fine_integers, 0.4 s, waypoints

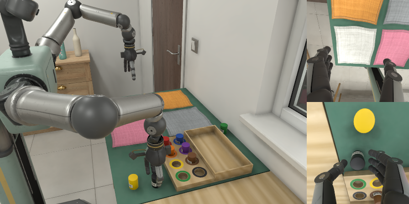R 475 -314 48, 0 0 -100, 0 100 0, 53, tips 0 -36 145, 23 34 147, 0 35 147, -23 35 146. L 520 355 227, 0 0 -100, 0 -100 0, 126, tips 0 76 145, 23 -74 147, 0 -74 147, -23 -74 147. Base. Camera 298 -966 721, 23 86 -46, 96 -27 -2
47546,-31352,4819,-58,-31383,13,5310,0,-3611,14517,2303,3443,14676,0,3469,14680,-2303,3454,14645,51980,35482,22706,31410,-3,-30,12610,0,7572,14487,2303,-7407,14654,0,-7407,14654,-2303,-7407,14654,0,0,0

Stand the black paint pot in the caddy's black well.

47554,-31340,4844,-57,-31385,18,4161,0,-2945,14520,2303,2805,14680,0,2830,14684,-2303,2859,14647,51964,35473,22721,31408,-2,-12,12610,0,7572,14487,2303,-7407,14654,0,-7407,14654,-2303,-7407,14654,1,4,2
